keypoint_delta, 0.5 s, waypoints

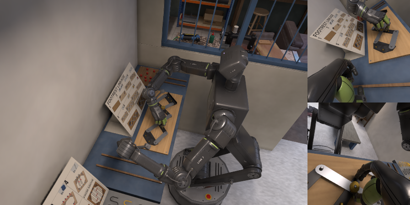R 87 1115 911, 1 100 0, 64 0 -76, 34, tips 8 22 124, 24 71 125, 7 71 125, -10 40 66, -21 40 59. L -91 1031 630, 1 100 0, 17 0 -99, 18, tips 17 -24 106, 17 -70 108, 6 -43 74, -10 -40 66, -21 -39 60. Base. Camera 1950, 3 71 70, 100 -4 0

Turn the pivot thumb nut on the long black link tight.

R527500489503499497498500504t507498501i500501500r500500499l500500499 L502499499500499497499499506t500501500i500499500m500500500r500500500l500500500 B500500500
